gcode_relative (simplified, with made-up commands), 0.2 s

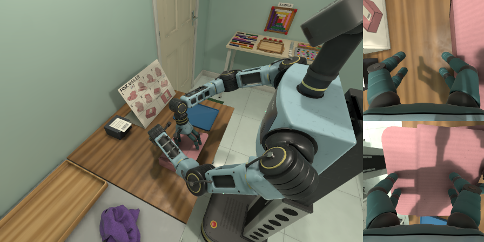R 406 6 896, -32 13 -94, 95 5 -32, 99, tips 18 -58 131, 19 57 131, -19 62 130, -19 -58 131. L 583 -4 833, 27 -47 -84, -92 13 -36, 69, tips 19 43 131, 19 -42 131, -19 -43 131, -19 43 131. Base. Camera 208 514 1636, 29 -62 -72, -90 -43 0

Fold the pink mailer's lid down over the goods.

T1 G91 G1 X-6.8 Y-1.2 Z-15.6 A0.1 B-7.9 C-1.0 S99.1
T1 M100 (middle) 0.0 -0.9 0.3
T2 G91 G1 X0.0 Y0.0 Z0.0 A0.0 B0.0 C0.0 S69.0
